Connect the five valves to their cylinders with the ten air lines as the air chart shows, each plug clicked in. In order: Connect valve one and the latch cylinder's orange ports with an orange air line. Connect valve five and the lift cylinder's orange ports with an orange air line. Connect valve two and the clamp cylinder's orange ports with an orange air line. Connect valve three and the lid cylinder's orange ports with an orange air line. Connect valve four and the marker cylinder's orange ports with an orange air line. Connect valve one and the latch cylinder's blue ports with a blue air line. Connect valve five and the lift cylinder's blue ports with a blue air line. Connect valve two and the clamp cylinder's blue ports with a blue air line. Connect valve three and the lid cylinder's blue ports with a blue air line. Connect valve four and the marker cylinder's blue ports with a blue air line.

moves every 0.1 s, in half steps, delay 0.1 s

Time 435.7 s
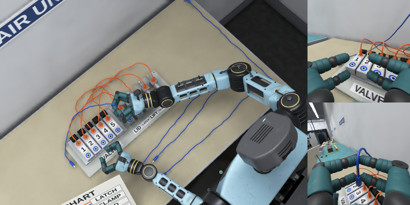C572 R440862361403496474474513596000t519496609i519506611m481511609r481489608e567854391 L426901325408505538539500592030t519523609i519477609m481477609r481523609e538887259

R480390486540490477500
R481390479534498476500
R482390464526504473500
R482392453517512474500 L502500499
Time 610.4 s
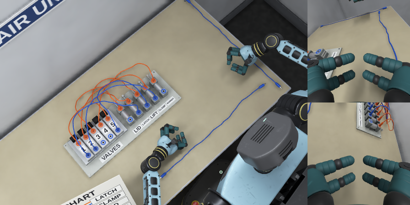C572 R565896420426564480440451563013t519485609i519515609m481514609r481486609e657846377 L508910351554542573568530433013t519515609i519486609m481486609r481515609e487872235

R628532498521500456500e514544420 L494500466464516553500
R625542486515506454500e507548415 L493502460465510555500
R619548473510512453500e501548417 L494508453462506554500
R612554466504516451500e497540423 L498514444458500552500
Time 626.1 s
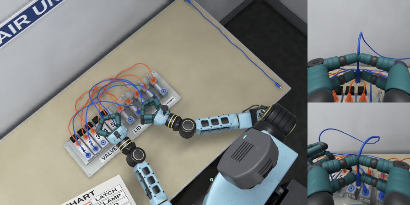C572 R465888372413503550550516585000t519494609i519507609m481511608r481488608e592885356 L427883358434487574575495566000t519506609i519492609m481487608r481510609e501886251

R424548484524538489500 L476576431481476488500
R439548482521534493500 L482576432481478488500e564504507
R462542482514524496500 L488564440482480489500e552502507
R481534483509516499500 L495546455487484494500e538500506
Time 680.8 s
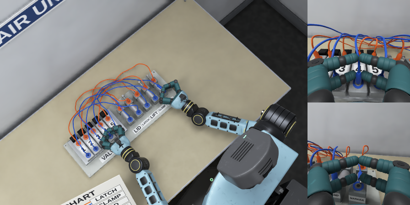C572 R489906401422490562563497578000t519494608i519507608m481509608r481490608e599887340 L429907351433518572573500568000t519507609i519492608m481489609r481511608e501887244

L502510499e512502509
L502516499t500491493i500514489m500514490r500487490e516504512
L502520499t500489491i500516487m500515487r500485488e517504513
L500522500t500488490i500517485m500517485r500483486e517504513
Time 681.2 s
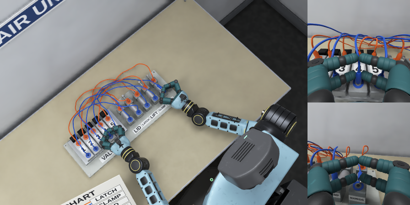C572 R489906401422490562563497578000t519494608i519507608m481509608r481490608e599887341 L429907351433517572573500568000t519507609i519492608m481489609r481511608e502887245

L499520498t500487489i500519483m500519483r500482484e516502512
Lt500487488i500519482m500519482e514502508
L501508497r500482484
L501506497
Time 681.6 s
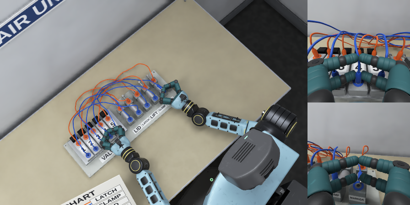C572 R489906401422490562563497578000t519494608i519507608m481509608r481490608e599887341 L429909351433517572573500568000t519507609i519492608m481489608r481510608e503887246

L501504497
hold
hold
hold
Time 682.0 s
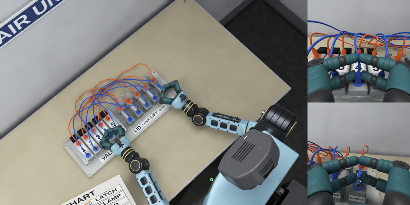C572 R489906401422490562563497578000t519494608i519507608m481509608r481490608e599887341 L429908351433518572573500568000t519507608i519492608m481489608r481510608e502887245

L501502497
L501500497
L501498497
L501496497
hold
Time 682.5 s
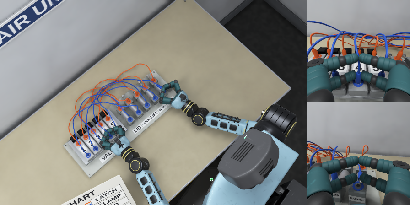C572 R489906401422490562563497578000t519494608i519507608m481509608r481490608e599887340 L429908351433518572573500568000t519507608i519492608m481489608r481510608e502887245

hold
hold
hold
hold
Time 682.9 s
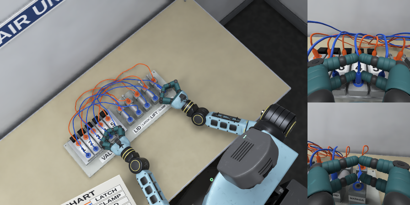C572 R489906401422490562563497578000t519494608i519507608m481509608r481490608e599887340 L429908351433518572573500568000t519507608i519492608m481489608r481510608e502887245

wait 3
Rt500501502i500499501m500498501r500501501
hold
Rr500501501
Rt500502502i500498501m500498501r500502501
hold
Ri500498501
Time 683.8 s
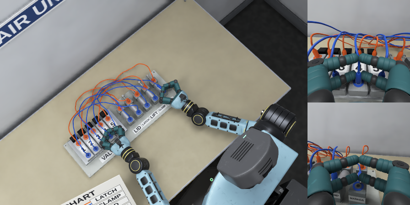C572 R489906401422490562563497578000t519494612i519507611m481507609r481491609e599887340 L429908351433517572573500568000t519507608i519492608m481489608r481510608e503887245

Rt500502502m500498501r500502501
Ri500498501
hold
Rt500502501i500498501m500498501r500502501
Rt500502501
Rt500502501i500498501
Rt500502502i500498501m500498501r500502501
Rt500501502i500498501
Rt500494504
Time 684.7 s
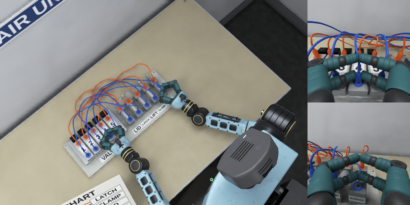C572 R489906401422490562563497578000t519496617i519509616m481506612r481493612e599887340 L429908351433517572573500568000t519507608i519493608m481489608r481510608e503887245

Ri500498500m500498500r500499501
Rt500494503i500498500m500498500r500499501
Rt500494503i500498501m500498501
Rt500494503r500499502
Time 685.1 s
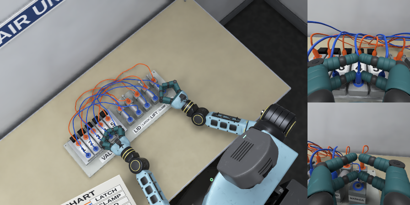C572 R489906401422490562563497578001t519489621i519507617m481505614r481491614e599887340 L429908351433517572573500568000t519507608i519493608m481489608r481510608e503887245

Rt500494502
Rt500495502m500498500 Lt500487489
Rt500496502i500500501m500498500r500499501
Rm500499501
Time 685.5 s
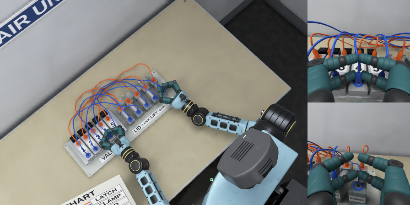C572 R489906401422490562563497578007t519482625i519506618m481504615r481490616e599887340 L429908351433517572573500568000t519507608i519493608m481489608r481510608e503887245

Rt500498502r500499501
Rt500498502i500500501
Rt500498502m500500501r500500501
Rt500497502i500501501r500500501
Rt500497501i500501501r500500501
Rt500495503i500502502m500501502r500499502 Li500518484m500519483
R503498498497498499500t500495503r500498502 Lt500492493i500513489m500514488r500487489
R508496498495494499500t500496502i500502502m500501502r500498502 Lt500502498i500501497m500504496r500497497
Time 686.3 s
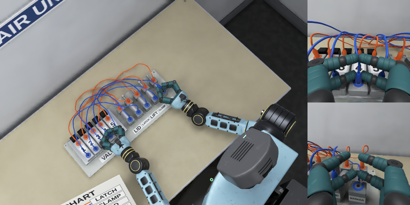C572 R489906401422490562563497578015t519476629i519507620m481505617r481488618e599887340 L429908351433517572573500568000t519506608i519493608m481489608r481510608e503887245

R515494498486488496500i500502502m500502502r500498502 L502498496t500509501i500492501m500496500r500505501
R520490498481482495500m500502502r500498502 L504496495t500509501i500490501m500494500r500505501
R520484495475474493500i500502502m500502502r500498502 L508496493t500509502i500490502m500494501r500505501
R519480494474470492500i500502502m500502502r500498502 L514496488t500503501i500495501m500497501r500504501
